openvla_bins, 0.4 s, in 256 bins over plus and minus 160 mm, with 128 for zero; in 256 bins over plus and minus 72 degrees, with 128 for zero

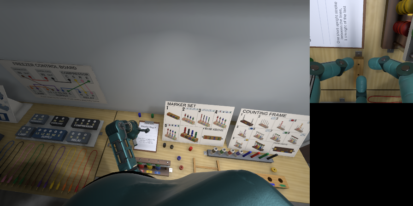R -128 215 803, 1 63 77, -57 64 -52, 29, tips 0 -23 151, 19 11 151, -20 11 150. Base. Head -35 52. Camera 1706, 0 -62 -79

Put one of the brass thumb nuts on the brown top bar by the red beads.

73 122 195 128 104 99 71 128 124 129 132 130 129 125 130 129 128 128 128 128 128
